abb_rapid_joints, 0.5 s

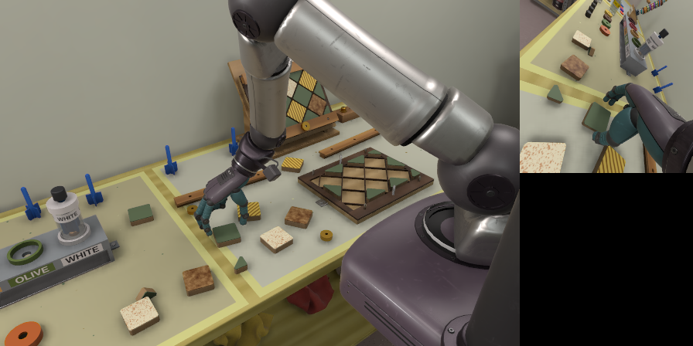R joints -34 57 -34 104 -84 -57 42, 496 167 41, 0 0 -100, 26 96 0, 66, tips 15 6 124, 24 87 125, 7 87 126, -10 40 66, -22 39 60. Torso joints 724. Base. Camera -134 464 610, 72 -45 -53, -55 -83 -4
MoveAbsJ [-33.6,56.8,-33.6,104.1,-84.4,-57.2,41.6], vmax, fine, tool0;
g_MoveTo 65.9;
Set_thumb [15.4,6.4,124.3];
Set_index [23.7,87.3,125.3];
Set_middle [6.6,87.4,125.5];
Set_ring [-9.5,40.0,66.2];
Set_little [-21.7,39.0,59.9];
Set_torso [724.2];
Set_base [0.0,0.0,0.0];

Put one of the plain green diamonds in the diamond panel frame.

MoveAbsJ [-33.2,58.0,-33.0,103.6,-83.6,-57.0,40.9], vmax, fine, tool0;
g_MoveTo 65.8;
Set_thumb [15.4,6.5,124.3];
Set_index [23.7,87.4,125.3];
Set_middle [6.6,87.6,125.5];
Set_ring [-9.5,40.0,66.3];
Set_little [-21.6,39.0,60.0];
Set_base [0.0,-0.2,0.0];
